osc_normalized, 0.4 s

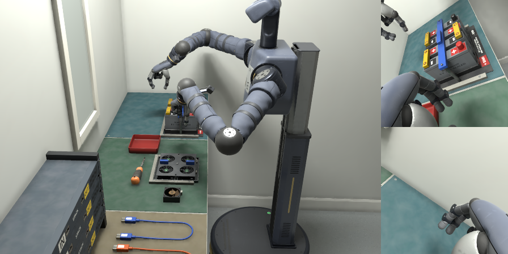R 536 -159 197, 6 0 -100, 100 -6 6, 44, tips 15 17 124, 24 76 125, 6 76 125, -10 40 66, -21 39 59. L 399 131 148, -1 0 -100, -27 96 0, 27, tips 15 -26 124, 24 -68 125, 6 -67 125, -10 -40 66, -21 -39 60. Base. Camera 339 1644 874, 2 -89 -45, -100 -3 0

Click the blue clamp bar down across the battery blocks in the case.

[0.403, -0.105, 0.204, 0.000, 0.000, 0.000, 0.09, 0.000, 0.000, 0.000, 0.000, 0.000, 0.000, 0.000, 0.000, 0.000, 0.000, 0.000, 0.000, 0.000, 0.000, 0.000, 0.000, 0.000, 0.000, 0.000, 0.000, 0.000, 0.45, 0.000, 0.000, 0.000, 0.000, 0.000, 0.000, 0.000, 0.000, 0.000, 0.000, 0.000, 0.000, 0.000, 0.000, 0.000, 0.000, 0.000, 0.000]
